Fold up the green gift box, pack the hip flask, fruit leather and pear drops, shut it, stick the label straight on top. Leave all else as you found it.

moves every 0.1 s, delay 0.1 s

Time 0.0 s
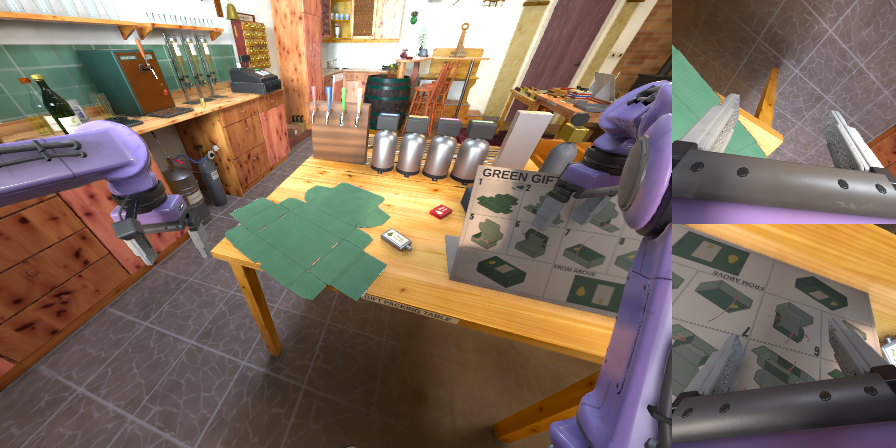C539 R619575347500600500402500480094e564514284 L416585331500600500402500480094e395523250

hold
R500498500 L500498500
R500493500e500493500 L500493500e500493500
R500486500e500485500 L500486500e500485500
R500477500e500477500 L500477500e500477500
R500470499e500473499 L500470499e501472499
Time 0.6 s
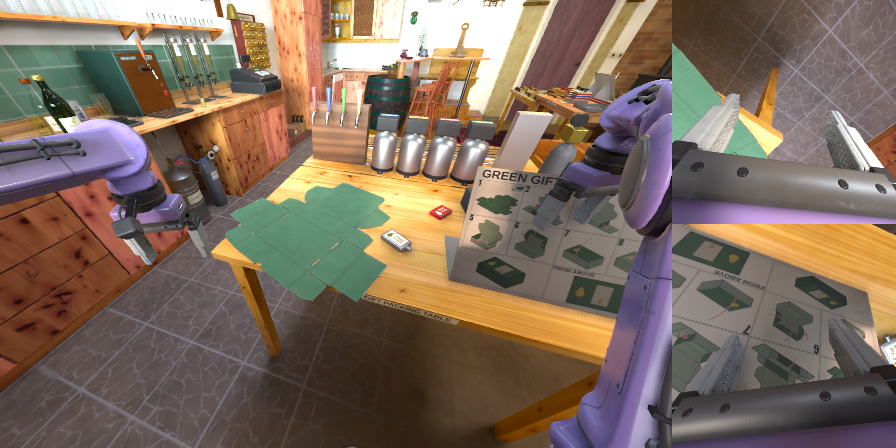C539 R619575347500600500402500480094e564514284 L416584331500600500402500480094e395523249

R500466499e501471499 L500466499e501471499
R500467500e501471499 L500467500e501471499
R500470500e501472500 L500470500e500471500
R500472500e500472500 L500472500e500472500
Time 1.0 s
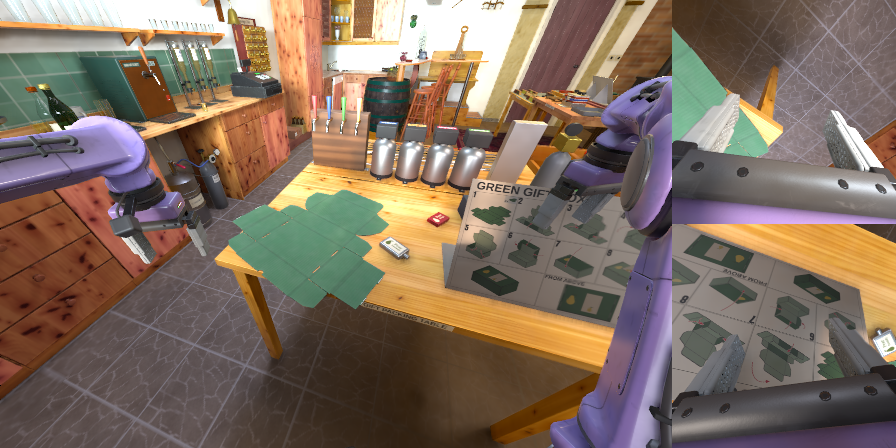C539 R619574346500600500402500480094e564514283 L416583331500600500402500480094e396523249

R500472500e500472500 L500472500e500472500
R500472500e500472500 L500472500e500472500
R500471500e500472500 L500471500e500472500
R500472500e500472500 L500472500e500472500
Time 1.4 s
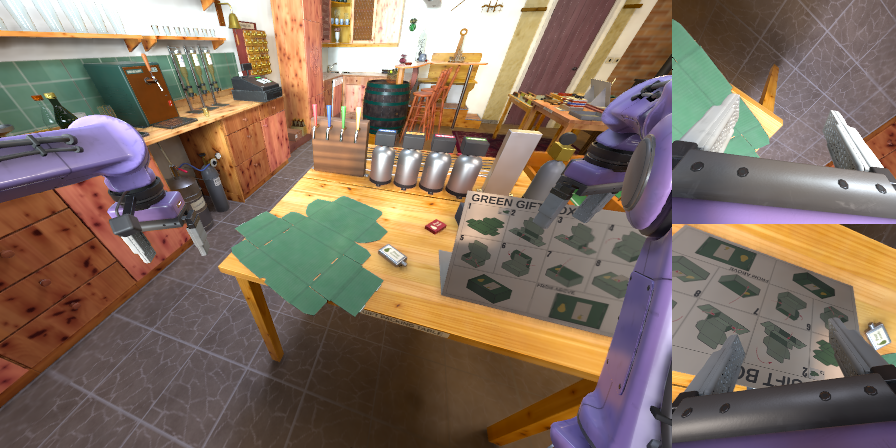C539 R619574346500600500402500480094e564514283 L416583331500600500402500480094e396523249

R500472500e500472500 L500472500e500472500
R500473500e500472500 L500473500e500472500
R500474500e500472500 L500474500e500472500
R500478500e499472501 L500478500e498473501
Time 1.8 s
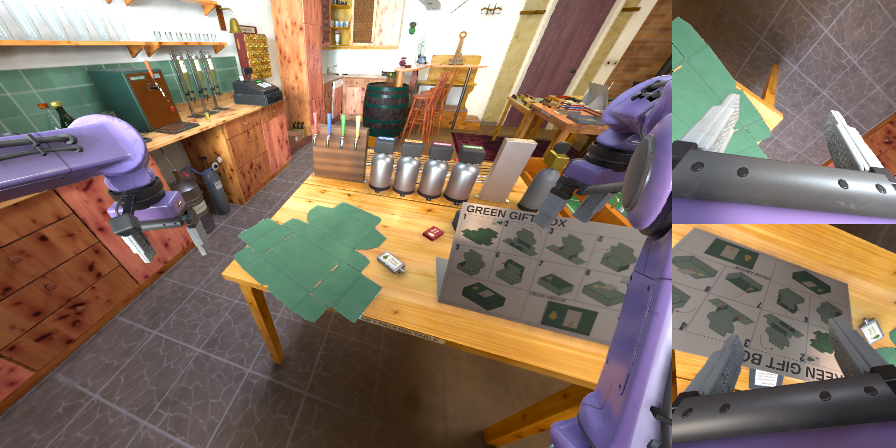C539 R619574347500600500402500480094e564514283 L416583331500600500402500480094e396523249

R500484500e499478501 L500484500e498479501
Re499487501
hold
hold
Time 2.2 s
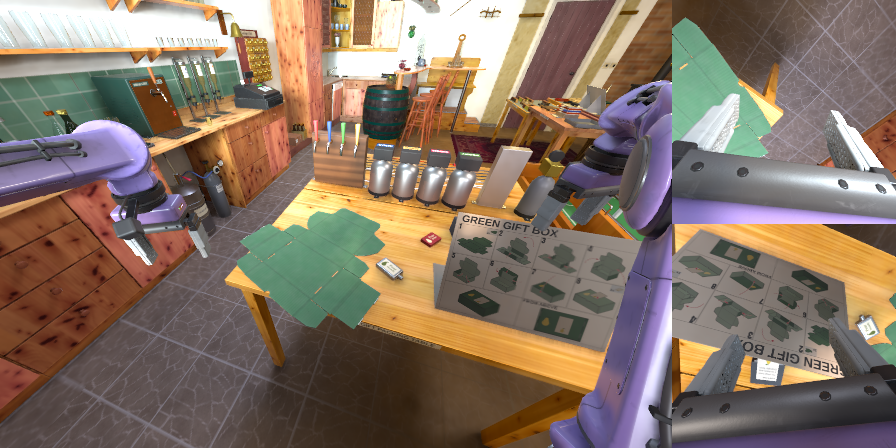C539 R619575347500600500402500480094e564515284 L416585331500600500402500480094e395523250

hold
L500500500
L502503501500501501500
L506508503499504502500e499505508
L512516506498508503500e498511515
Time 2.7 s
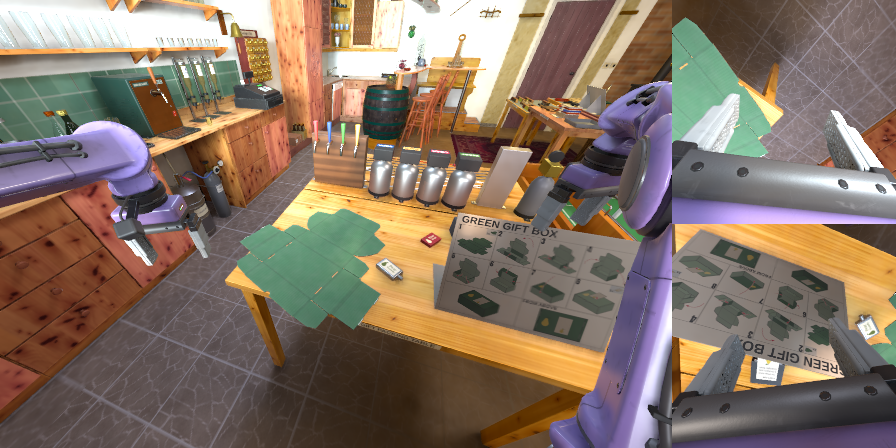C539 R619575347500600500402500480094e564515284 L416585331500600500402500481094e395523250

R500500500 L519524509498511504500e496518522
L525531512498514504500e496524528
L530536514499517504500e495530533
L535540516500519503500e494537536
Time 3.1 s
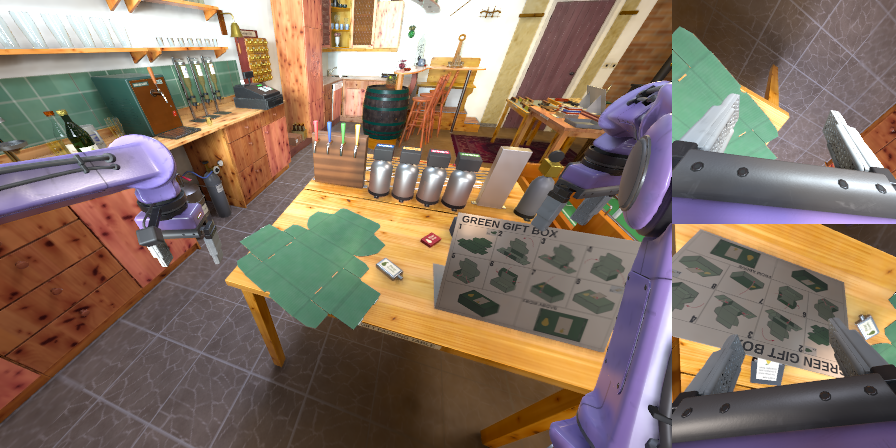C539 R619575347500600500402500480094e564514284 L421591333496600498401496491094e395528256

L539542517502520502500e494544537
L541542518504519500500e494550536
L541539519506517498500e494554532
L540536519508515496500e494558528
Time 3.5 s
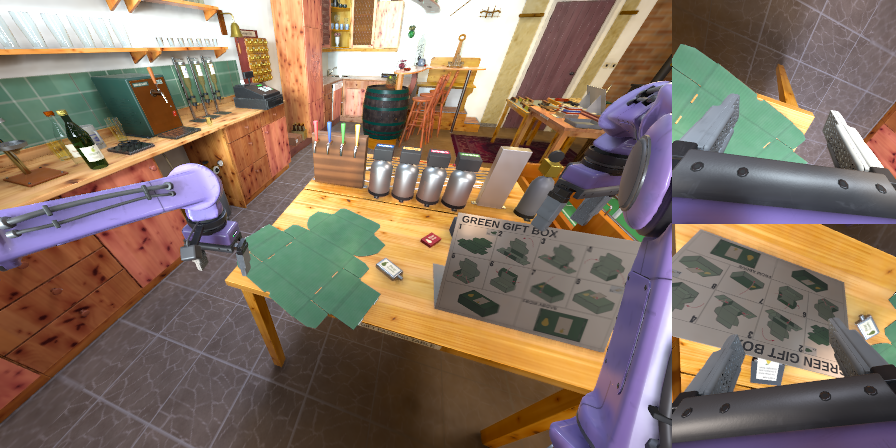C539 R619575347500600500402500480094e564514284 L433604339492600500401492512094e393540268

L536532519509512495500e494560523
L530528518509509494500e495560518
L523523517509506494500e495557512
L517519516509503493500e496551507
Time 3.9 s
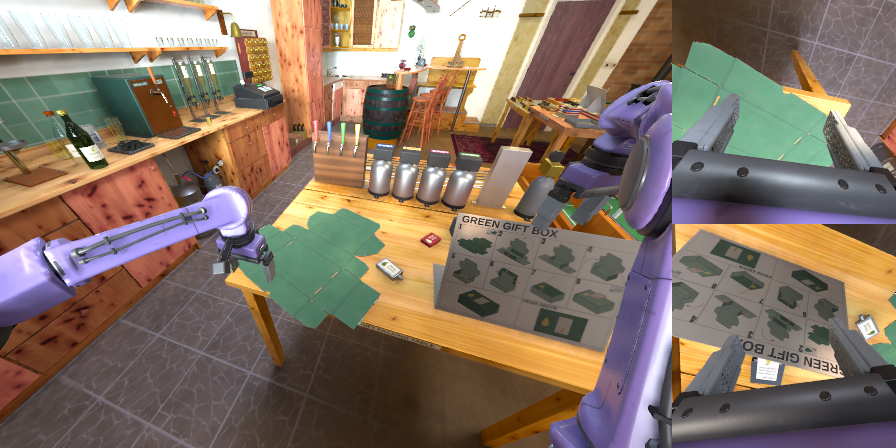C539 R619575347500600500402500480094e564514284 L445615345497600509404495526094e392558276

L511516514508500494500e496544503
L506512512507499495500e497537502
L503509509e498528499
L501506506503499498500e499519499
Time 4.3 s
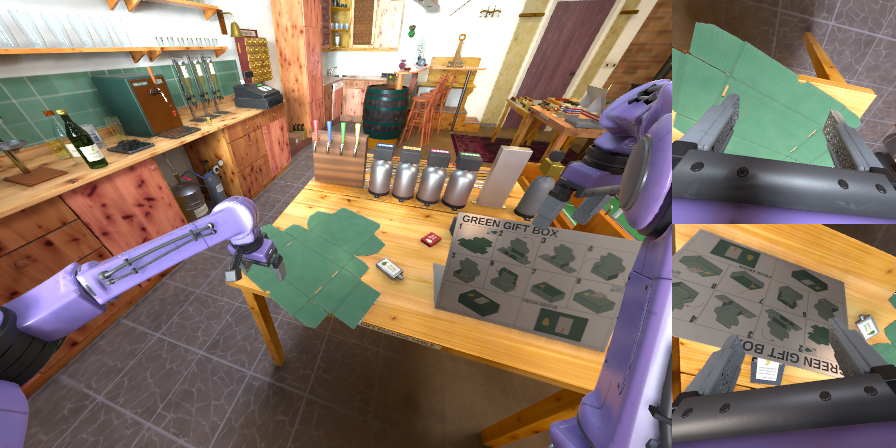C539 R619575347500600500402500480094e564514283 L449621349504598517404499528094e391573278

Le499509499
L500501501
hold
hold
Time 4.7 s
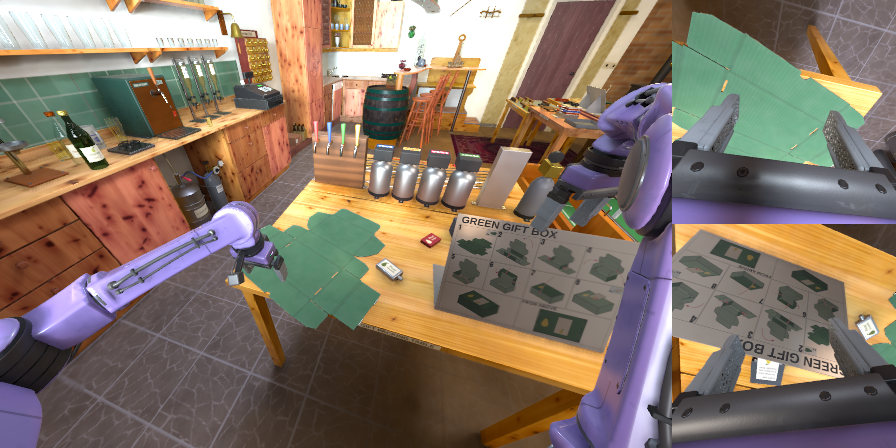C539 R619576347500600500402500480094e564515284 L450623351505598520404500527094e391578278

hold
B500500501
B500500506
B500500517
B500500529
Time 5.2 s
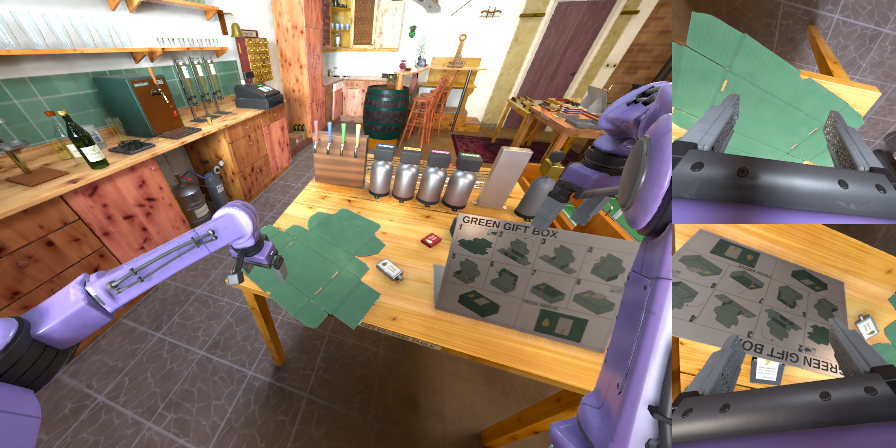C539 R619576347500600500402500480094e563514284 L449623351505598520404500527094e390578278

R498499501 L498500500 B500500541
R497499501 B500500550
L498500499 B500500559
B500500566
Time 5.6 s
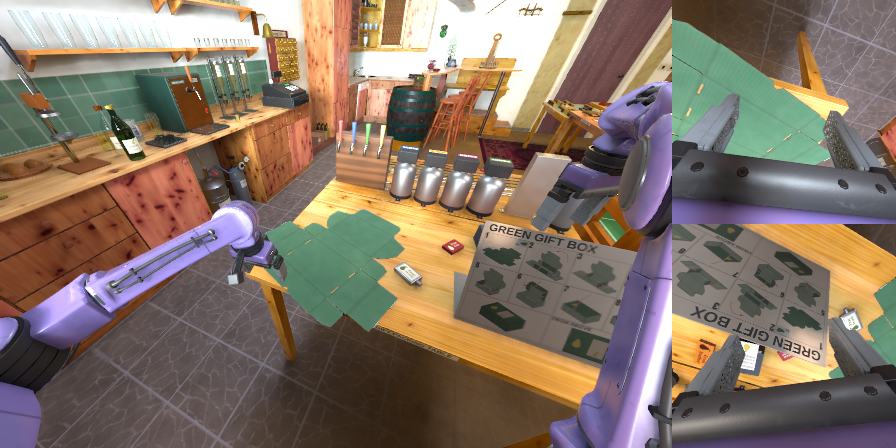C539 R619576347500600500402500480094e564515284 L449623351505598520404500527094e390578278

R499500500 L499500499 B500500572
B500500576
B500500579
R499499500 B500500581
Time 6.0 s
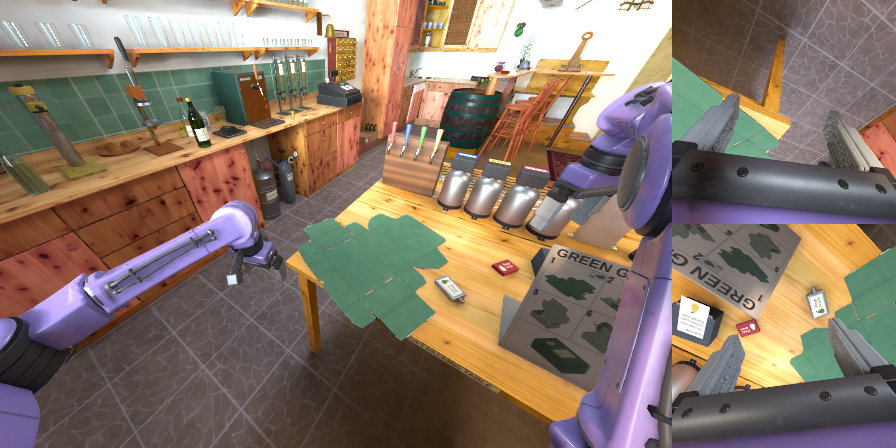C539 R619576347500600500402500480094e563515284 L449623351505598520404500527094e390578278

B500500580
L499499499 B500500578
B500500574
B500500568
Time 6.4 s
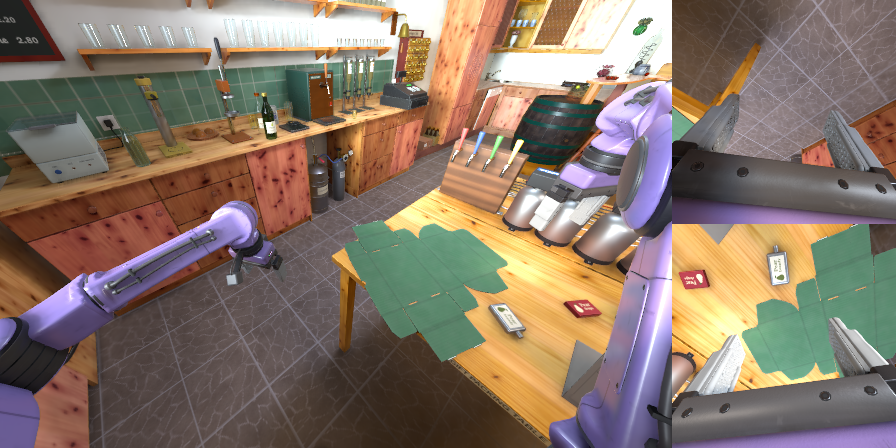C539 R619575347500600500402500480094e564515284 L449623351505598520404500527094e390578278

L501500500 B500500561
R501500499 B500500553
B500500543
B500500532
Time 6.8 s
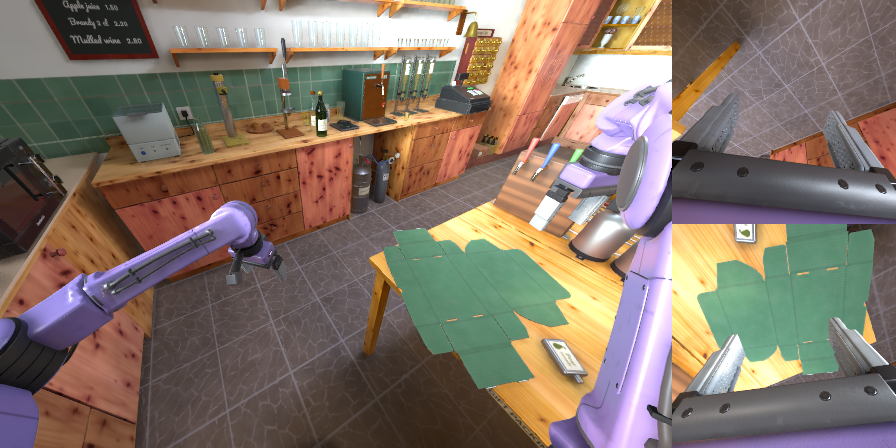C539 R619575347500600500402500480094e564515284 L449623351505598520404500527094e390578278

R502500499 L502499500 B500500521
B500500510
R502500498 L502499500 B504500502
R502500499 B513500499
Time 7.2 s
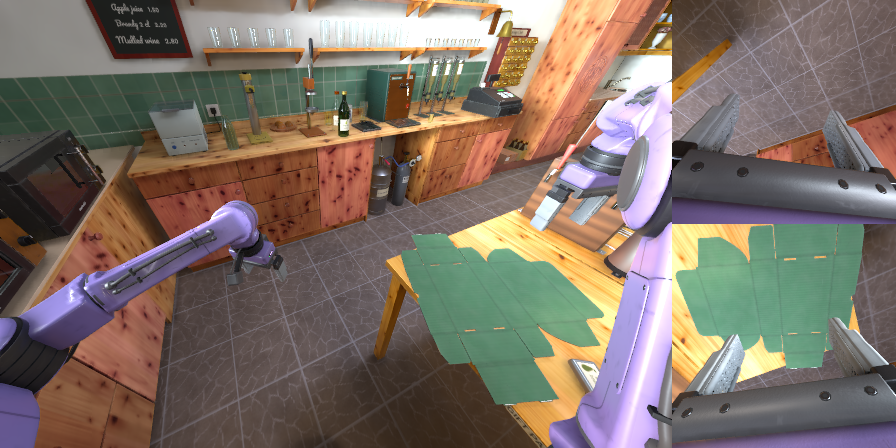C539 R619575347500600500402500480094e564515284 L449623351505598520404500527094e391578278

B525500499
B536500500
B545500500
B553500500
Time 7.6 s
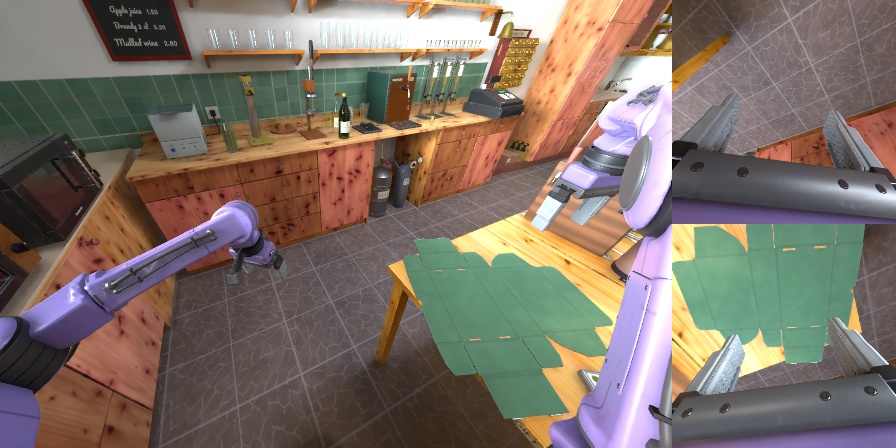C539 R619575347500600500402500480094e563515285 L449622351505598520404500527094e390578279

B560500499
B565500499
R500501501 B567500500
B568500500
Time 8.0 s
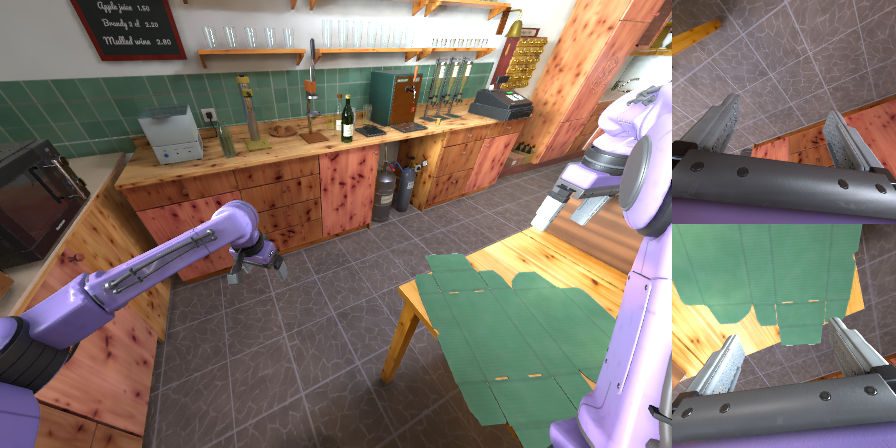C539 R619575347500600500402500480094e564515284 L449622351505598520404500527094e390578279

B567500500
B564500500
B559500500
B552500500
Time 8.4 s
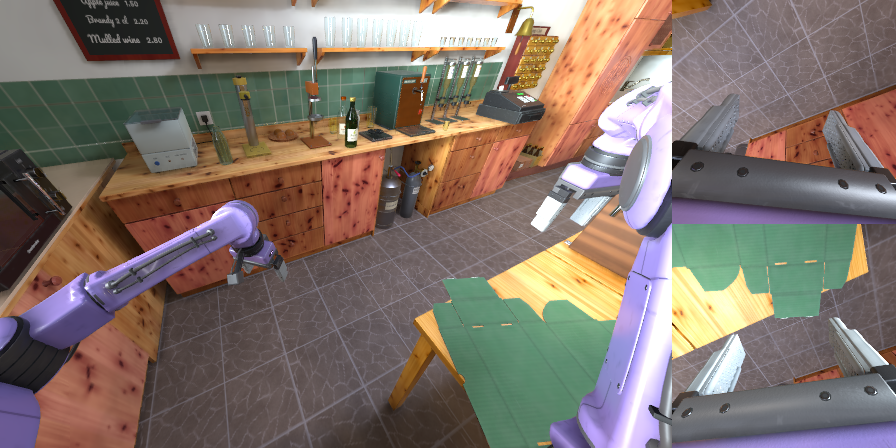C539 R619576346500600500402500480094e564514283 L449623351505598520404500527094e391578278

B544500500
B534500500
B523500500
B512500500
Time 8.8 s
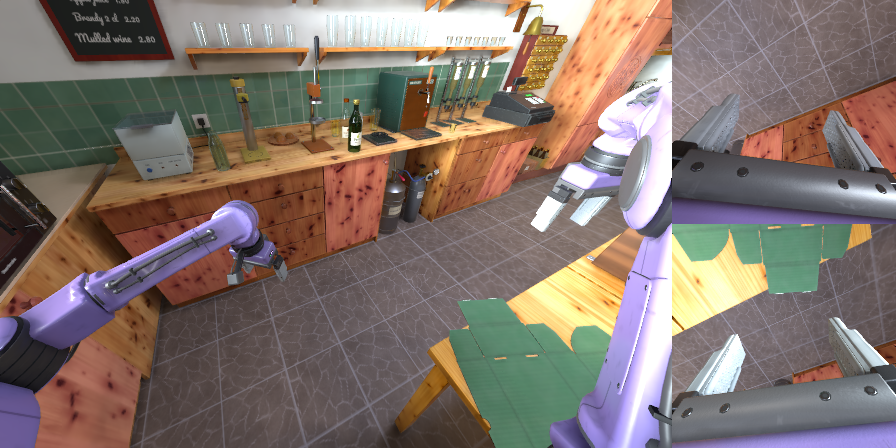C539 R619576346500600500402500480094e564514283 L449623350505598519404500527094e391578277

B503500497
B499500492
B499500483
B500500474
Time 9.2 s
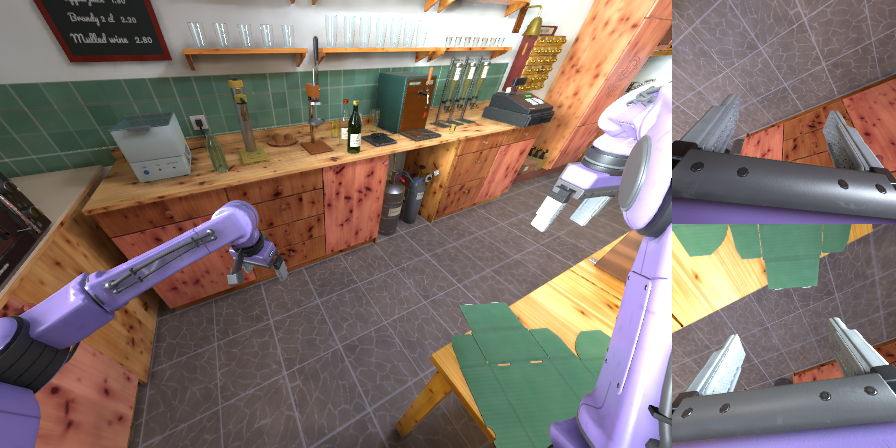C539 R619576346500600500402500480094e564514283 L450623351505598520404500527094e391578278

R501501501 L501501502 B500500466
B500500459
L502500500 B500500451
B500500444
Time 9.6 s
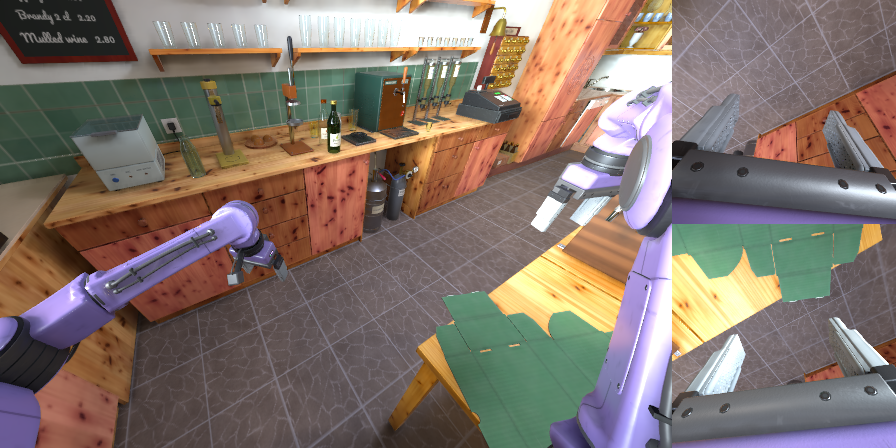C539 R619576346500600500402500480094e564514283 L450623351505598520404500527094e391578278

R501500499 B500500438
R501500499 B500500433
B500500428
R501500499 L501499500 B500500424
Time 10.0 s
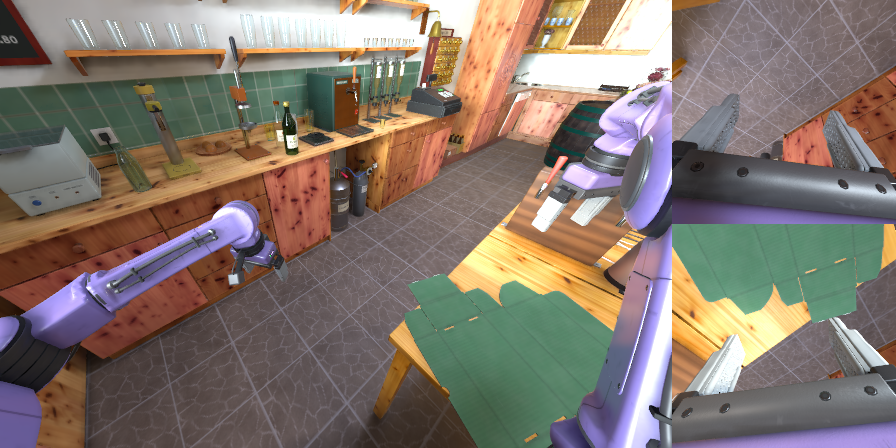C539 R619575346500600500402500480094e566514282 L450623351505598520404500527094e392578281

B500500421
R501500499 B500500418
B500500416
B500500415
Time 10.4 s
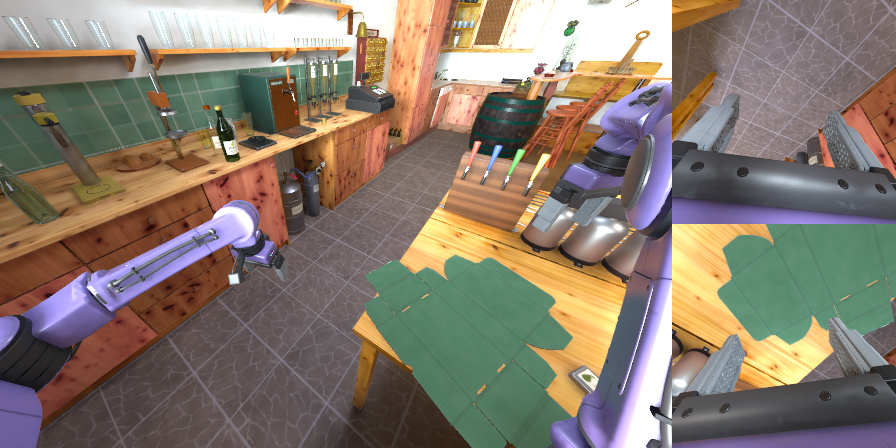C539 R620576346500600500402500480094e564514283 L450622351505598520404500527094e391578278

B500500415
B500500416
B500500418
B500500421
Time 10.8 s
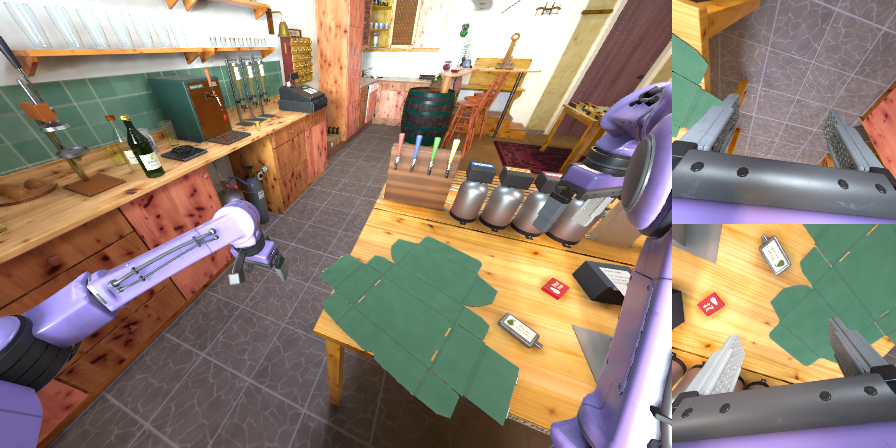C539 R620576346500600500402500480094e564514283 L450622351505598520404500527094e391578278

B500500425
B500500429
B500500434
R499499500 B500500439
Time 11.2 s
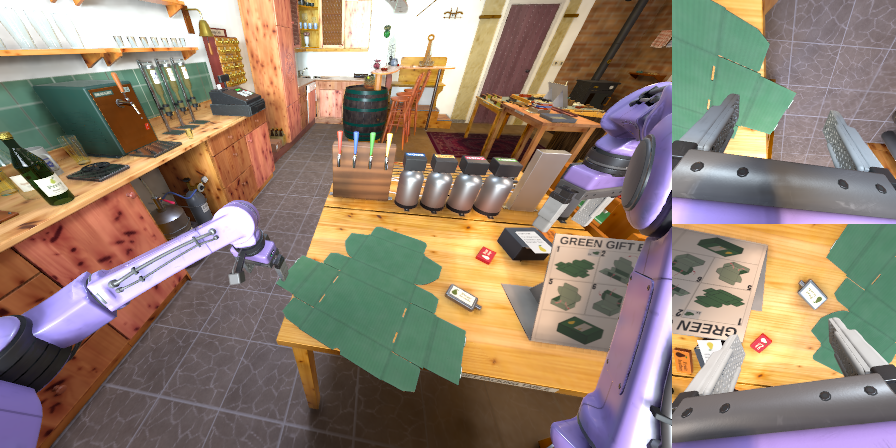C539 R620576346500600500402500480094e564514283 L450622351505598520404500527094e391578278

B500500445
L499500499 B500500452
B500500460
B500500469
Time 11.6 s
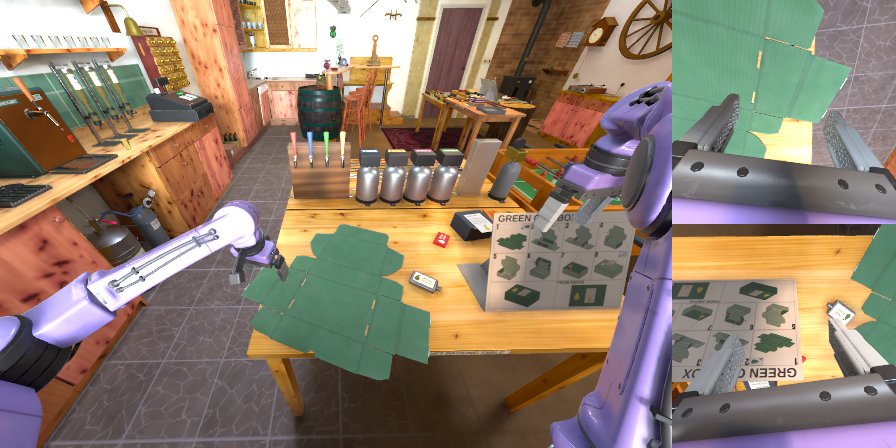C539 R620576346500600500402500480094e564514283 L450622351505598520404500527094e391578278

R498500501 L498500500 B500500477
B500500484
R498500501 L498500500
hold
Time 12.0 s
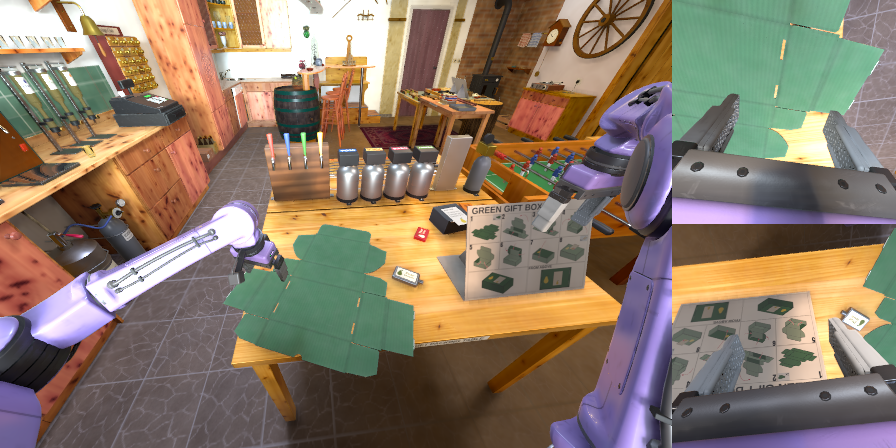C539 R619576346500600500402500480094e564514284 L450622351505598520404500527094e391578278

hold
R499499500
hold
hold
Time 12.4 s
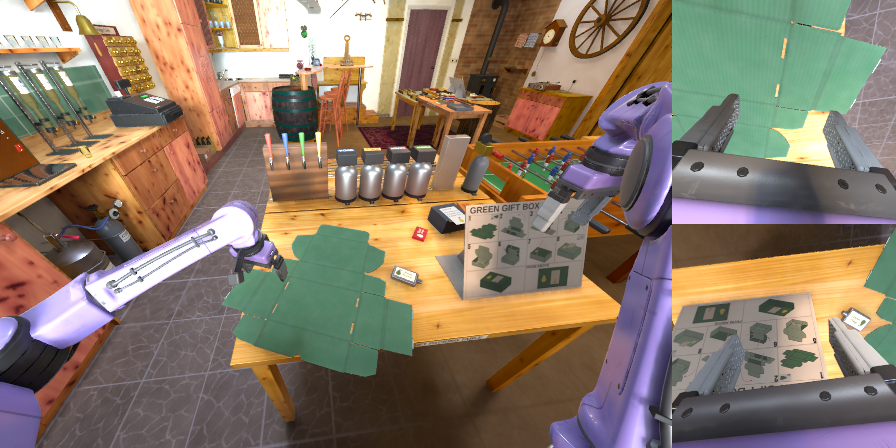C539 R619576346500600500402500480094e564514284 L450622351505598520404500527094e391578278

hold
R499502500
R496506500498501501500
R492514500495502502500e503503504
R487524500492503503500e505505506
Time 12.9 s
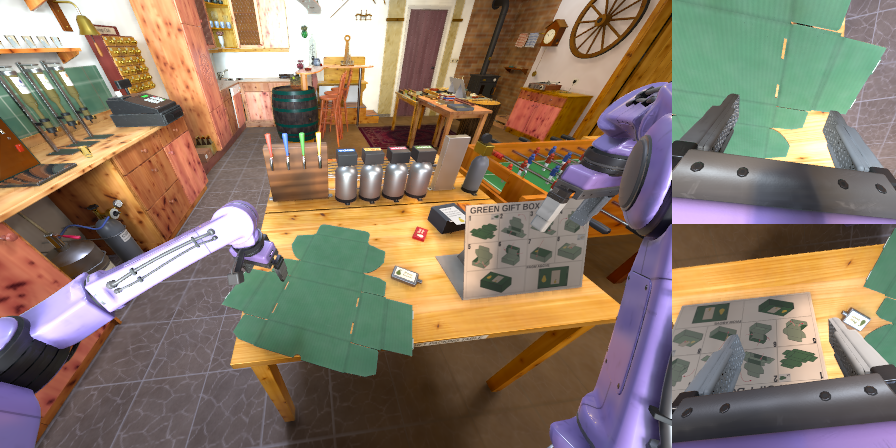C539 R619576347500600500402500481094e564515284 L450622351505598520404500527094e391578278

R481535499489504503500e507506508
R473544497486505503500e507508511
R466551495483506503500e509511513
R459557492480507503500e511514516
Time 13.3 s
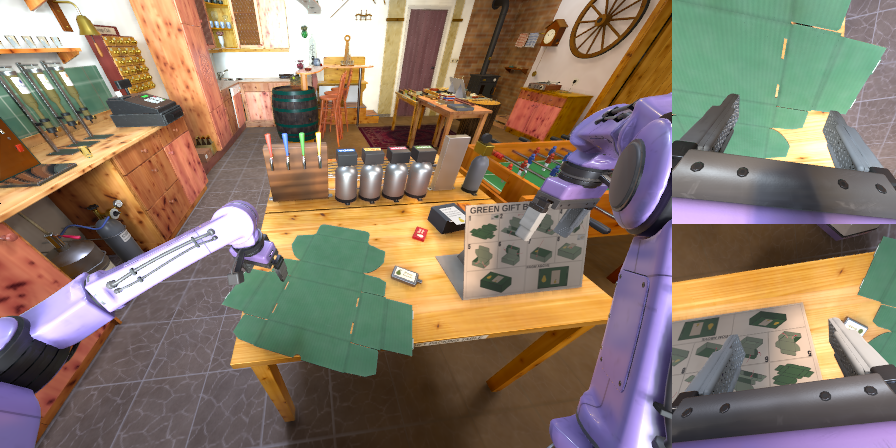C539 R614585346496599489401495485094e565516286 L449622351505598520404500527094e390578278

R454561489478507502500e513516518
R449563485477506500500e514518519
R444562481476505498500e515520519
R439559477477504495500e516522519
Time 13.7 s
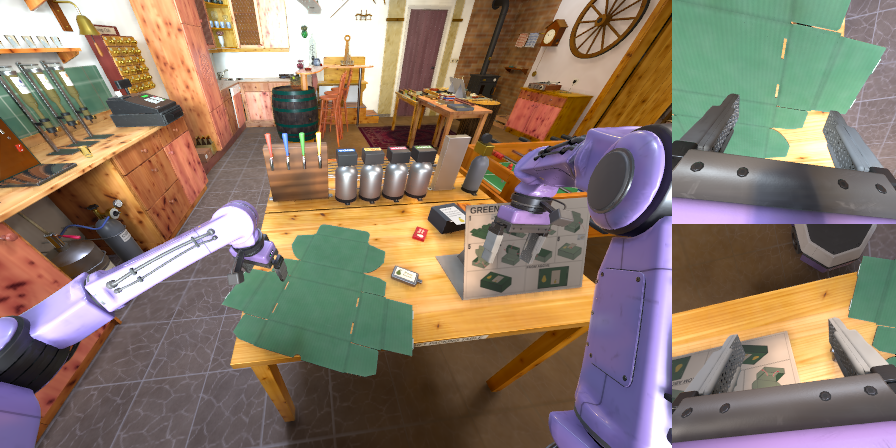C539 R600604343493594467401490494094e569521292 L450622351505598520404500527094e391578278

R436554475478502493500e518524519
R434549474481501491500e519525518
R433542474485499489500e520526517
R433534475491499488500e520526515
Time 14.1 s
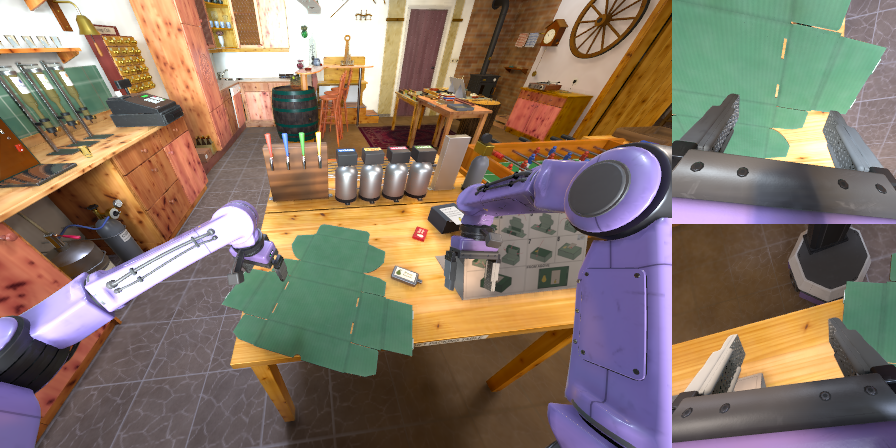C539 R580623336497583444400496499094e574528298 L450622351505598520404500527094e391578278

R433526478496499487500e521527512
R434517483502499488500e522527510
R437509488508501489500e523528509
R440501494513503491500e523526506
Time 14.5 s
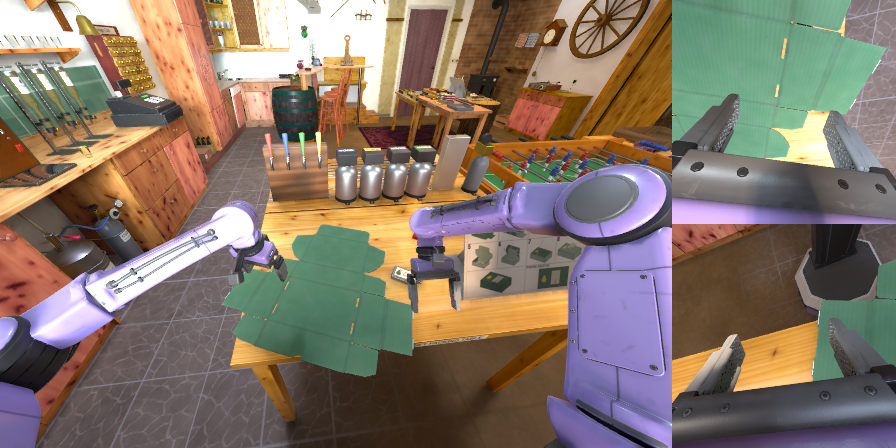C539 R562632329508578438400509497094e580537303 L450623351505598520404500527094e391578278

R443493500518506493500e524526504
R447488504522508495500e523527503
R453484507524509497500e522527502
R459484507525509498500e522528501
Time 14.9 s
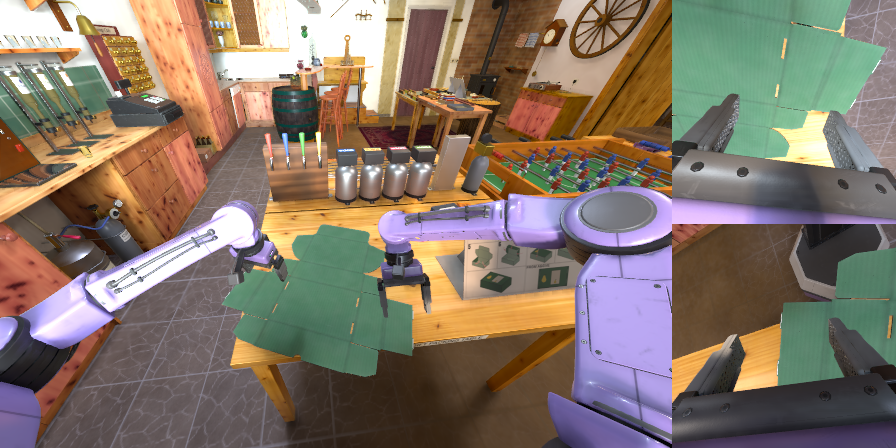C539 R541632327516586451402520503094e587545305 L450623351505598520404500527094e391578278

R466485506526508500500e521530501
R472488504525507501500e519532501
R478491503525505502500e518532500
R483493502524503503500e516531499
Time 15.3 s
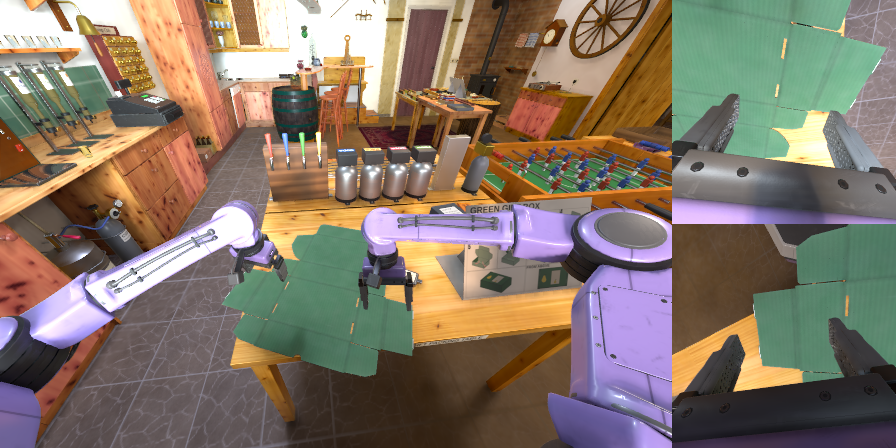C539 R529628329515596475403519517094e593554305 L450623351505598520404500527094e391578278

R486493502523502504500e515530498
R489493502521501504500e512527498
R491493503520501504500e512523497
R493493503517501504500e510521497
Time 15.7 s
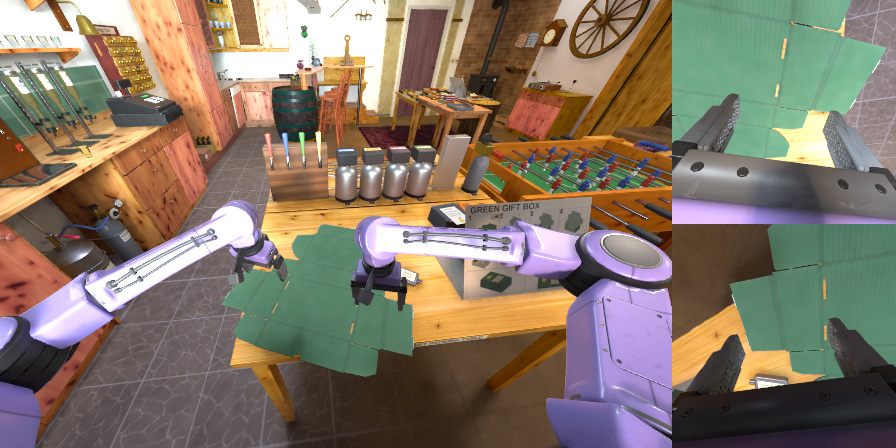C539 R524625329511599499403511523094e598564305 L450622351505598520404500527094e391578278

R495493503515502504500e507517497
R496493503511502504500e506513497
R498495502508501502500e504508498
hold
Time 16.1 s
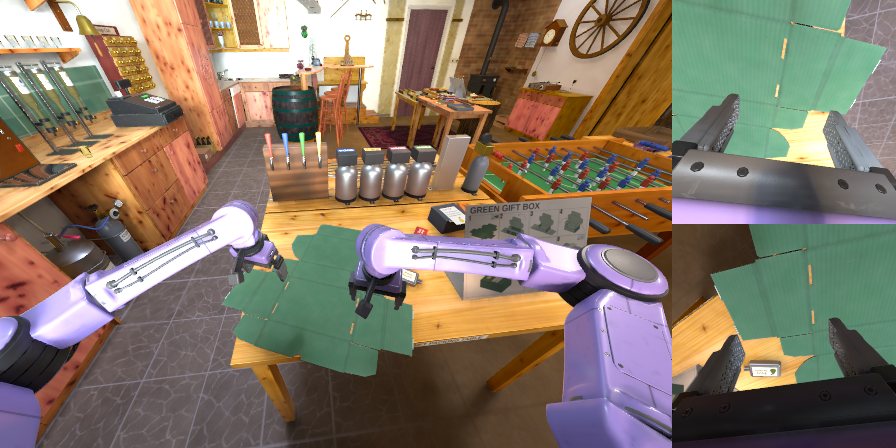C539 R522623330507598516404502526094e600569304 L450622351505598520404500527094e391578278

R499499500
hold
hold
hold
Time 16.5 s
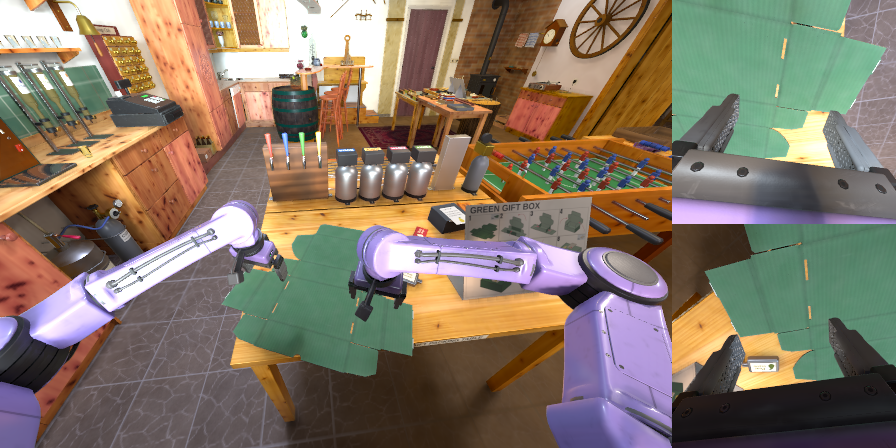C539 R522622331506598520404500527094e601570304 L450622351505598520404500527094e391577278

R497520500500500501460 L497520500500500500460
R493540501500500501460e495520505 L493540499500500500460
R491557501500500501460e492529506 L490557499500499500460e495516495
R489562501500500500460e490532507 L489563499500499500460e495530492
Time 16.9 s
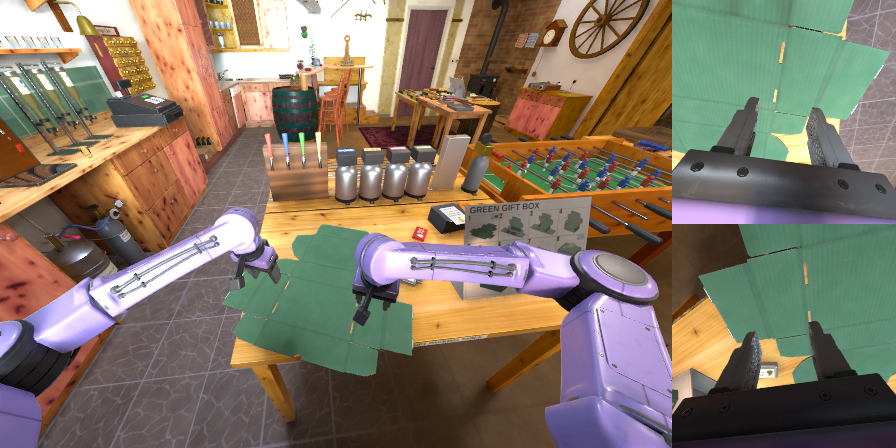C539 R520629331505598520404500527042e600572305 L448629351505598520404500527051e390579278

R490562500500499501460e490531506 L489563499501499500463e497534491
R491560499500499501486e490530504 L490560499
R494551500e492525502 L493550499
R496540500e494520501 L496539499500500500500
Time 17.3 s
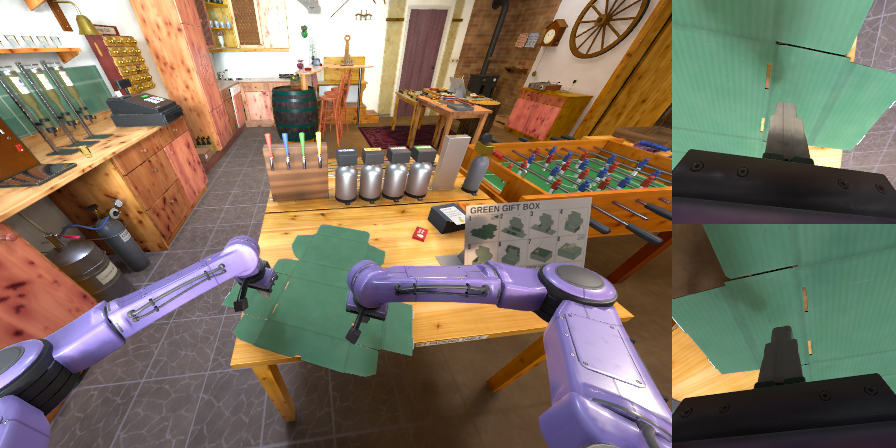C539 R517649331505598520404500526000e597582306 L445649351505598520403500526000e389589275

R498525500 L498525499
hold
R500505499
hold
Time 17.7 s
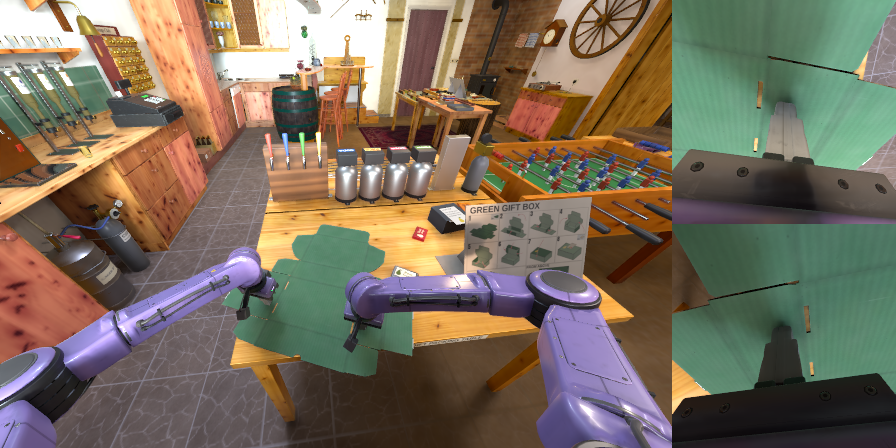C539 R517656332505598520403499526000e595587307 L444656351505598520403500526000e389594275

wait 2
R493502506500497500500 L491503499500497500500
R486502514500494500500 L482503498500494500500
R479502524500490500500 L473503496500490500500
R475502532500487500500 L468503496499487500500
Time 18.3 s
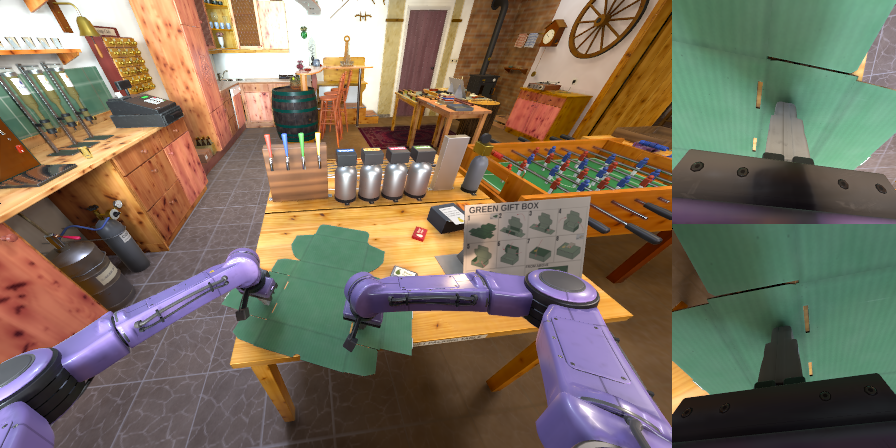C539 R516656332504598520403499525000e594587308 L443656351505598521403500525000e388594274

R474502538500485500500e479506510 L468503497499485500500
R477502542500484500500e478508509 L471503497499483500500
R482502544501483500500e481508507 L477503498499483501500
R486502544501483501500e483506506 L483503498500483501500
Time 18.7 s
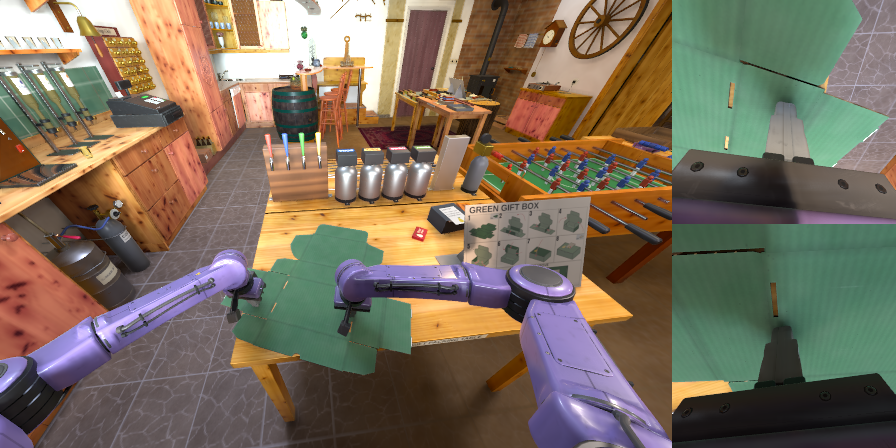C539 R509656341502598520401500511000e587588312 L435656350503598521401500511000e384592271

R490502543502484501500e488505504 L489503499500483501500
R492502542501485501500e487506504 L494503500500484500500
R494502538501486500500 L497503501499486500500
R496502533501488500500 L499503501499488500500
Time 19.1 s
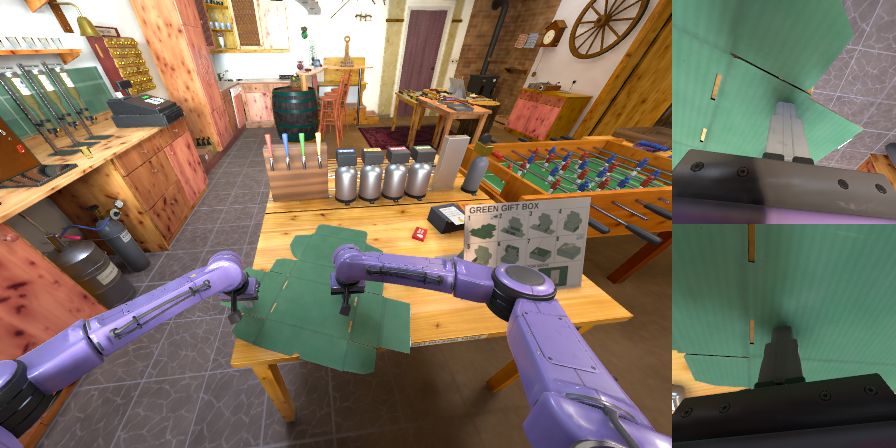C539 R505657354498598520400499493000e582590313 L431656349499598521400500492000e383591270

R498502523501492500500 L500503501500492501500
R499500514 L500502501
R500493507 L501494501e500500500
R502485502 L499487498499500500500
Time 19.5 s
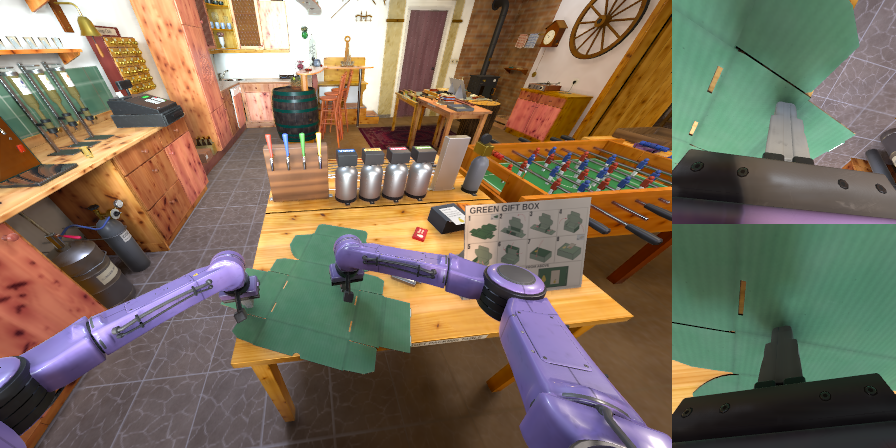C539 R504657363496598520402500480000e580591314 L430656349496598521402500480000e384590270

R514482489497500500500 L492483484496500499500
R529484476493500499500e527491491 L485483468492500498500
R539487467489500498500e535492486 L478486455490500498500
R544489464488500497500e538491483 L475488450488500497500
